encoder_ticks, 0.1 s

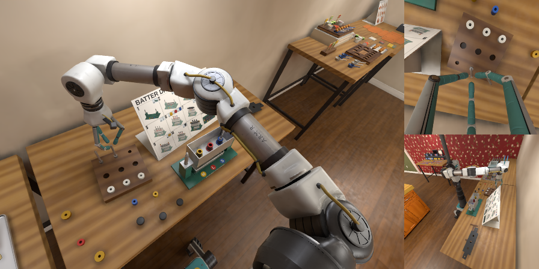R joints 102 8 -112 50 -69 81 144, 666 24 993, 0 0 -100, 26 97 0, 20, tips 0 -16 200, 14 8 199, -15 8 200. Torso joints 382. Base. Camera 159 73 1627, 41 -48 -78, -63 -77 13
3205,2136,772,2616,1268,2970,3683,20,0,-16,200,14,8,199,-15,8,200,382,0,0,2048

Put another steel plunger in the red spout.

3188,2133,766,2612,1260,2953,3683,19,0,-16,200,13,8,199,-14,8,199,381,0,0,2048
